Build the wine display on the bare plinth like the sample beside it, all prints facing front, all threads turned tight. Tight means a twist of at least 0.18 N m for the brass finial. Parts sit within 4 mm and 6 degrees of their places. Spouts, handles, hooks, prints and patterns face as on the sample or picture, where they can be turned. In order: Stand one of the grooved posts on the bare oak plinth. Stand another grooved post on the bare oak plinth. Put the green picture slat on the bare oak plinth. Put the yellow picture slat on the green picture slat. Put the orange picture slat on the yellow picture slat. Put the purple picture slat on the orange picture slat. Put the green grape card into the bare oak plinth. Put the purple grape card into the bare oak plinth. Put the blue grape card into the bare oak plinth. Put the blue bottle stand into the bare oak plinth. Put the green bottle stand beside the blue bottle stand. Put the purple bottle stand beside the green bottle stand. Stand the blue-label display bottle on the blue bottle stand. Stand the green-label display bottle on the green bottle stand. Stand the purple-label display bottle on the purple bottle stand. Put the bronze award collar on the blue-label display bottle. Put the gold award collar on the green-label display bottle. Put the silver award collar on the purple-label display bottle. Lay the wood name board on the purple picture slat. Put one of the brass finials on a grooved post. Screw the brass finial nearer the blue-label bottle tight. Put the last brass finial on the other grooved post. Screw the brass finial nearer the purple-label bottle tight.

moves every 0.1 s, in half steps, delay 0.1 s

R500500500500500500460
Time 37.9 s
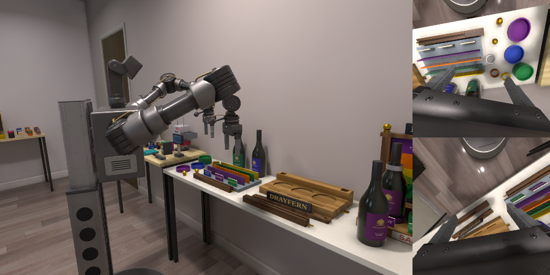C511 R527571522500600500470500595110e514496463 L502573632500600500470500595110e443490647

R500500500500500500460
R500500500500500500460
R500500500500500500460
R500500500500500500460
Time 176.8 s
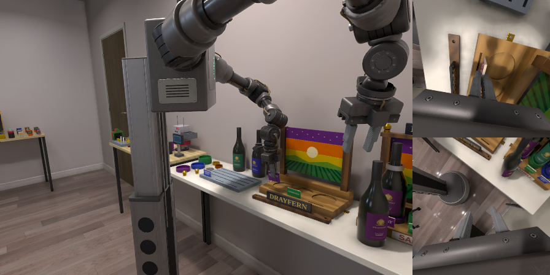C511 R590540397500594534600500499040e540450343 L580609542512599503577488563004e570508593

hold
hold
L501514499
L503528494
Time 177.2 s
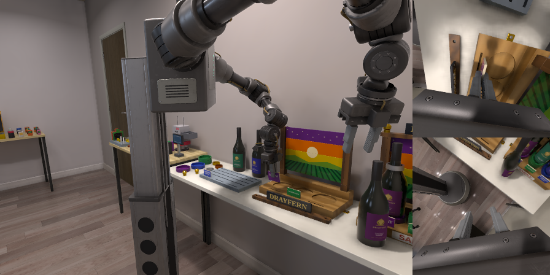C511 R590540397500594534600500499040e540450343 L580609542512599503577488563004e570508593

L500534494
L500532497
L500526500
L499518501
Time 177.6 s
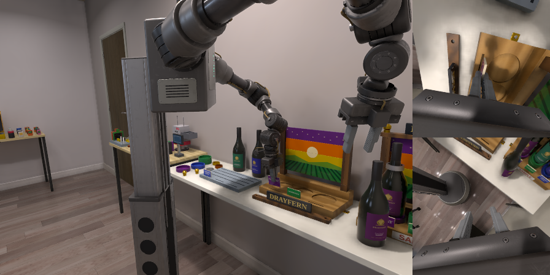C511 R590540396500594534600500499040e540450343 L581617541512599504577488563004e569513591

L499508501
L500502500
hold
hold
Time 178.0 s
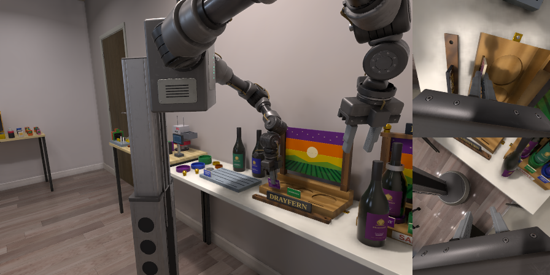C511 R590540397500594534600500499040e540450343 L580618541512599503577488563004e569513591

hold
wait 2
L501508501
L501514501500500497500
L499512501
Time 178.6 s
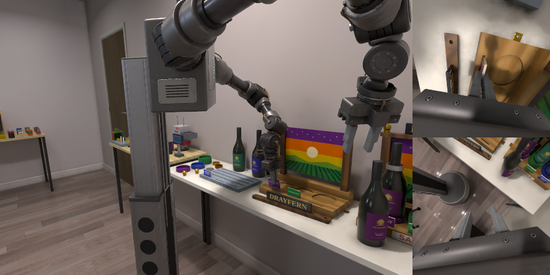C511 R590540397500594534600500499040e540450343 L581619541512599504577488563004e568514591

L497508500
L497506500
L496504502
L496506502500500503500
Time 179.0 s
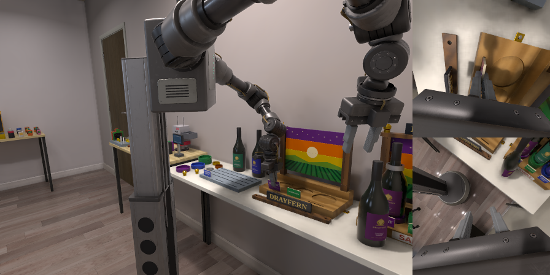C511 R590540397500594534600500499040e540450343 L580620541514599504576487563004e568515591

L497506500499500504500
L500506500497500511500
L504506501495500517500
L504508501495500517500
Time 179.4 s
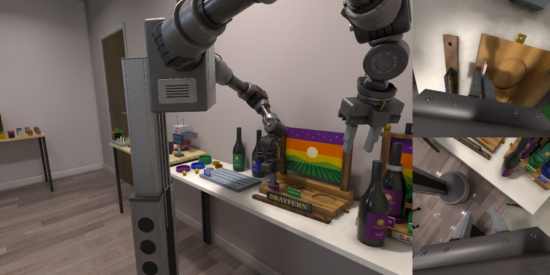C511 R590540397500594534600500499040e540450343 L580622542508600502577492563004e569515590

L503508500496500510500
L499508499500500503500
L497506497504500496500
L497506497
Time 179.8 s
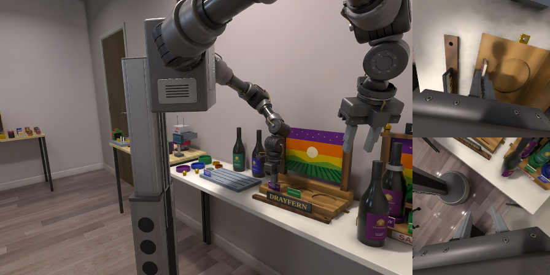C511 R590540397500594534600500499040e540450343 L580624542503600501577497564004e569516589

L499504499
hold
hold
L499504499500500500526
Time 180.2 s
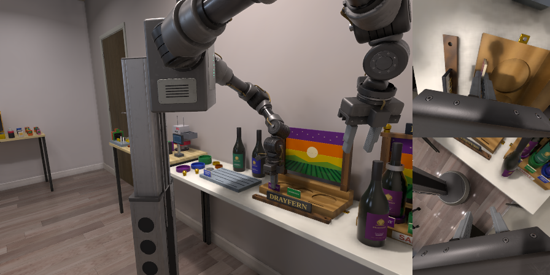C511 R590540397500594534600500499040e540450343 L580624541504600503577495563004e569516588

hold
hold
hold
L500498500
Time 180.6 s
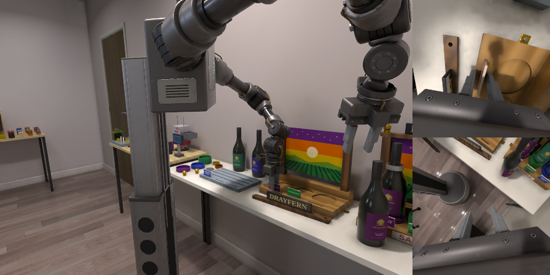C511 R590540397500594534600500499040e540450343 L580624541504600503577495563030e569516588

hold
hold
hold
L500496500
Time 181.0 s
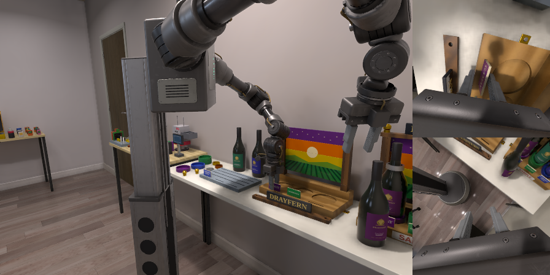C511 R590540397500594534600500499040e540450343 L580624541504600503577495563030e569516588

L500482500e507484504
L499466501
L490448510
L476442519
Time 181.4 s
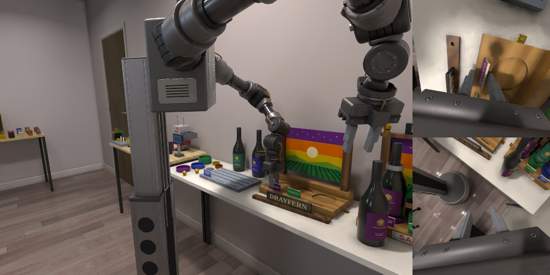C511 R590540397500594534600500499040e540450343 L579618542504600503577495563030e570512591

L452458540499500501500
L429480560
L414494573e445486575
L414498573499500501500
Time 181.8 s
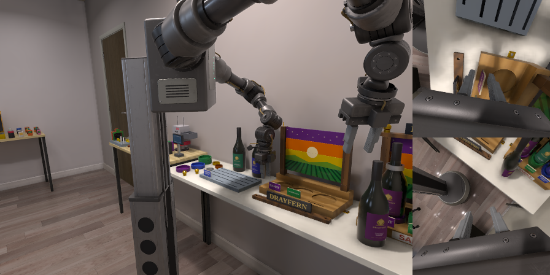C511 R590540397500594534600500499040e540450343 L567612553504600502577496563030e562508604

L413498572
L413496572
L413496572499500501500
L411498573
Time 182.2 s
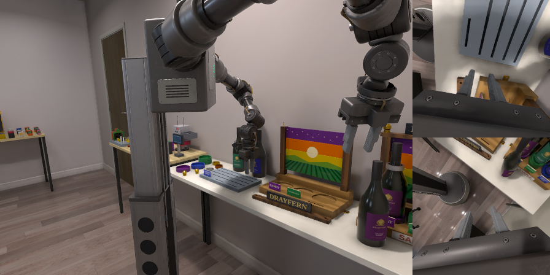C511 R590540397500594534600500499040e540450343 L547611570502600501577497563030e547504619

L414498573499500501500
L414496573
L416496572499500501500e421456546
L414496570e429454537
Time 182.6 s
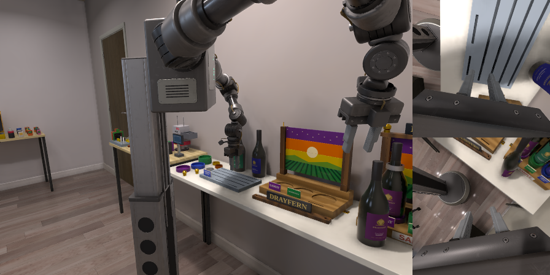C511 R590540397500594534600500499040e540450343 L529610585501600501577499563030e529496631

L414496570499500501500
L414496573
L416496572
L414496573499500501500
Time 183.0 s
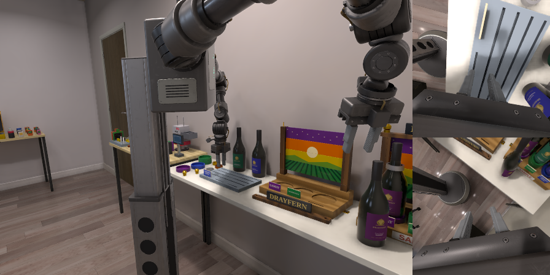C511 R590540397500594534600500499040e540450343 L513610598501600500577499563030e515487637

L418500569
L424504563
L449518542
L475530520
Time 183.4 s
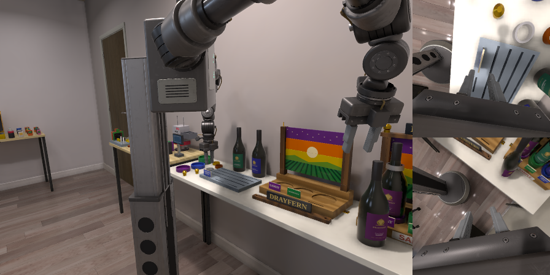C511 R590540397500594534600500499040e540450343 L498612611500600500577500563030e510484638

L494524503
hold
hold
L500500500
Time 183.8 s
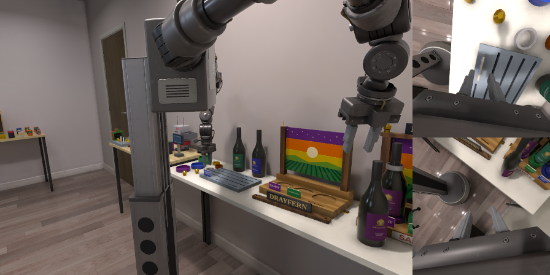C511 R590540397500594534600500499040e540450343 L498614612500600500577500563030e511487638

hold
hold
hold
L500514500
L499530499
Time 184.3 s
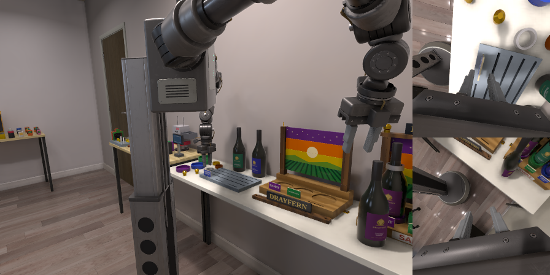C511 R590540397500594534600500499040e540450343 L498615612500600500577500563030e511488637

L500544497e507542490
L500550497e504548487
L499546499e504544487
L500534500
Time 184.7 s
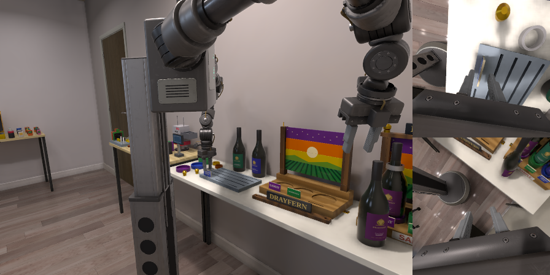C511 R590540397500594534600500499040e540450343 L498625611500600500577500564030e513497635

L500518500
hold
hold
hold
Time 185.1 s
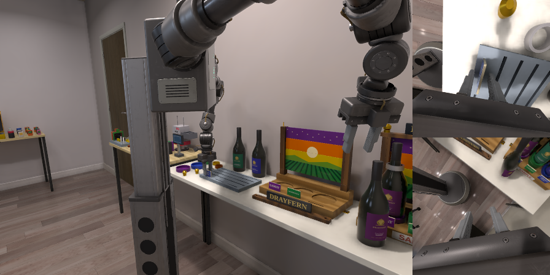C511 R590540397500594534600500499040e540450343 L498627611500600500577500563030e513500634

L499498501500502500495
hold
hold
L499500499500500500495
hold
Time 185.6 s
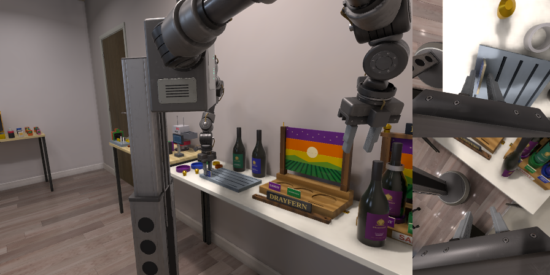C511 R590540397500594534600500499040e540450343 L498627611500600500578500563020e513499634

L500500500500500500495
hold
L500500500500500500495
L500500500
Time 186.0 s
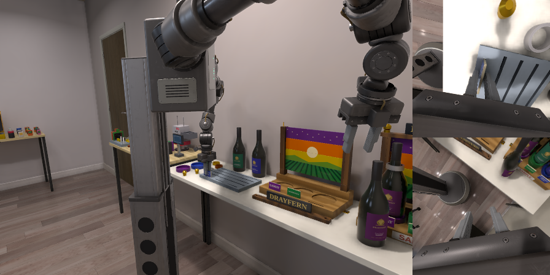C511 R590540397500594534600500499040e540450343 L498627611500600500578500563010e513499634

L500500500500500500497
hold
L500500500500500500497
hold
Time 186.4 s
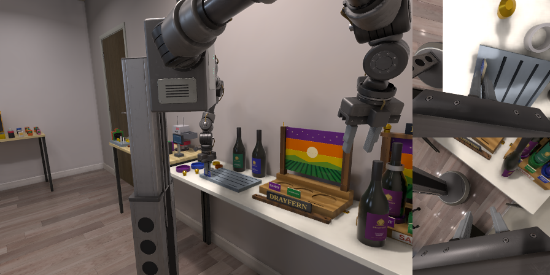C511 R590540397500594534600500499040e540450343 L498627611500600500578500563004e513499634

hold
L500488500500500500505
L500468500
L503442497
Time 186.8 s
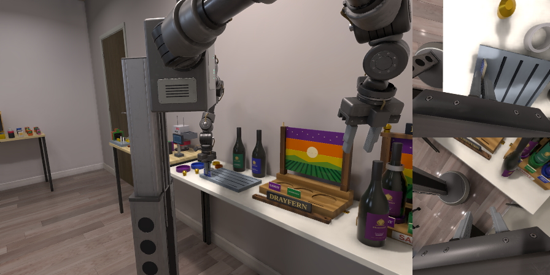C511 R590540397500594534600500499040e540450343 L498625611500600500578500563004e513497635

L507420493
L522418480501500499500
L540436461
L561458442
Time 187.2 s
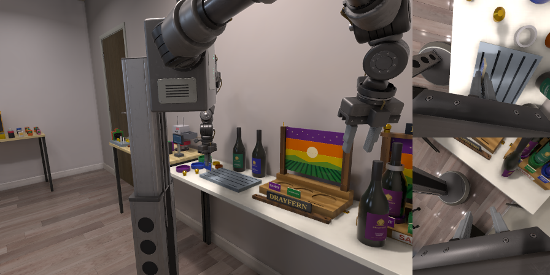C511 R590540397500594534600500499040e540450343 L502609607501600501578499563004e509483638

L574474430500500497500
L581482426
L581486426500498497500
L580484424
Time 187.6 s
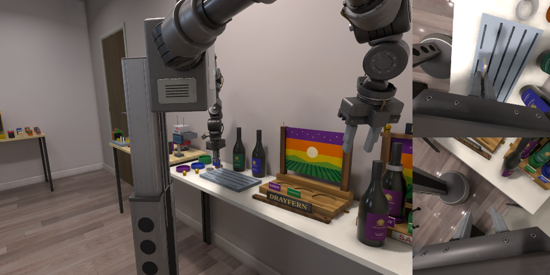C511 R590540397500594534600500499040e540450343 L516605594502600501578498563004e514486637

L580484421501500499500
L583484421501500499500e581552467
L584484423500500497500e595548455
L583484424503500497500
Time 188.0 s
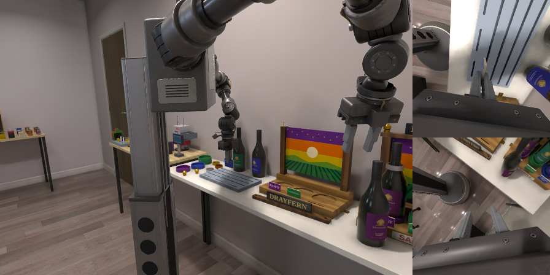C511 R590540397500594534600500499040e540450343 L533601578504600501577497563004e530496631

L580484424
L580486424501500499500
L580492424501500499500
L579498426501500499500
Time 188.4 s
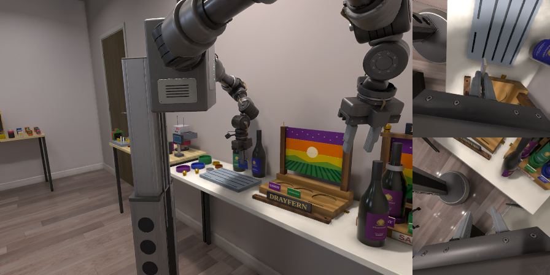C511 R590540397500594534600500499040e540450343 L552598560506600502577495563004e551504616

L580502424501500496500
L580506424
L580512424e566512419
L581514423500500497500e559510418
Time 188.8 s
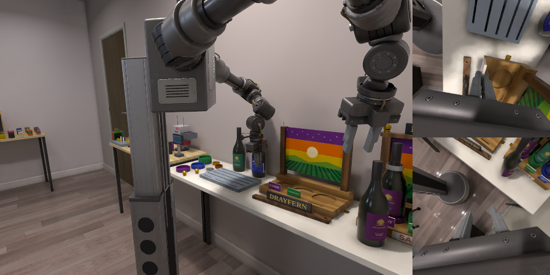C511 R590540397500594534600500499040e540450343 L568599544507600502577493563004e566507599

L580516424e550510418
L580516424501500496500
L579518426
L579518426500500497500
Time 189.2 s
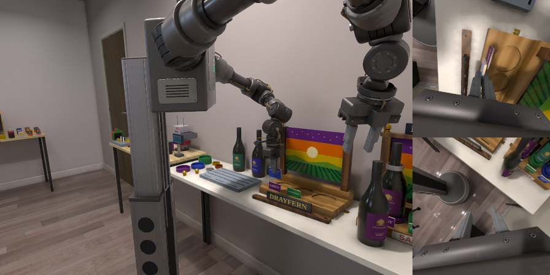C511 R590540397500594534600500499040e540450343 L583602530509600503577491563004e576510582

L580516424500500497500
L580516424501500496500
L580516424501500496500
L577518427
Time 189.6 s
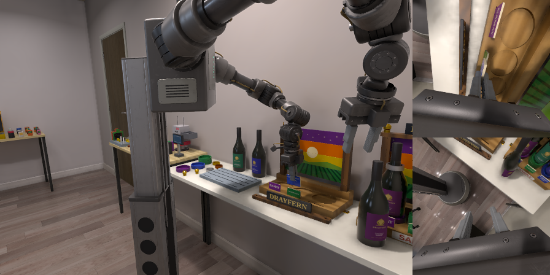C511 R590540397500594534600500499040e540450343 L600606514511599504577489563004e581512563

L572522433498500496500e515498412
L555530450e505506425
L533538471500500497500
L514542488
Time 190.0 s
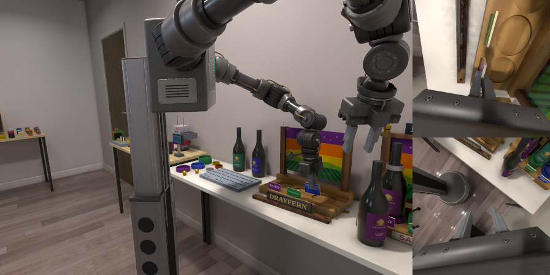C511 R590540396500594534600500499040e540450343 L613613501512599504577488563004e582513547

L504534498
L500524503
hold
L500502500
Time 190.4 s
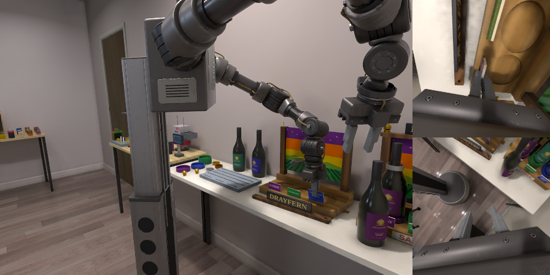C511 R590540397500594534600500499040e540450343 L614618501513599504577488563004e581516544

hold
hold
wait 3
L500506500
L500514500
